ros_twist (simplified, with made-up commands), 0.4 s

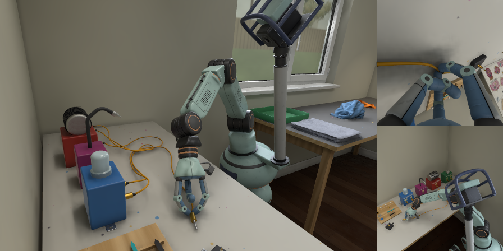R 537 410 811, 21 53 -82, 30 76 57, 15, tips 0 29 103, 10 -1 141, -9 -1 141. Base. Camera 833 855 1243, -50 -81 -32, -86 51 4

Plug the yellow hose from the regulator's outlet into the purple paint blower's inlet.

twist: {linear: {x: 0.000, y: 0.000, z: 0.023}, angular: {x: 0.00, y: 0.00, z: 0.00}}
gripper: {position: 0.019}
thumb: {thumb_x: 0.000, thumb_y: 0.000, thumb_z: -0.002}
index: {index_x: 0.000, index_y: 0.003, index_z: 0.001}
middle: {middle_x: 0.000, middle_y: 0.000, middle_z: 0.000}
cmd_vel: {linear: {x: 0.000, y: 0.000}, angular: {z: 0.000}}
